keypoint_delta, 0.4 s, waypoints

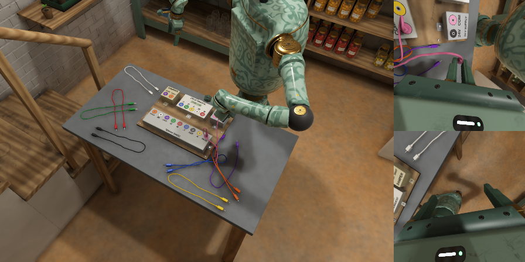R -130 997 1347, -20 98 -6, -32 -1 95, 110. L 151 1028 831, 23 89 40, 63 -45 63, 11. Base. Camera 1195, 0 81 58, 100 0 0

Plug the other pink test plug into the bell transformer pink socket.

R500500500 L490523542432505512434483537 B500500500
